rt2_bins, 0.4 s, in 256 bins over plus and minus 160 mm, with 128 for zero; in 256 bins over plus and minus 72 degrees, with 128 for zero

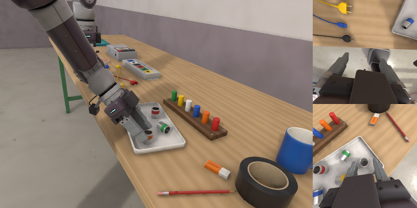R 525 27 41, 57 -34 -75, -50 -87 1, 48. L 415 353 146, 0 0 -100, 0 -100 0, 94. Camera 358 -425 369, 36 82 -45, 93 -37 7

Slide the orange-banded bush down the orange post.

0 129 127 124 128 128 128 124 128 128 128 128 128 128 0
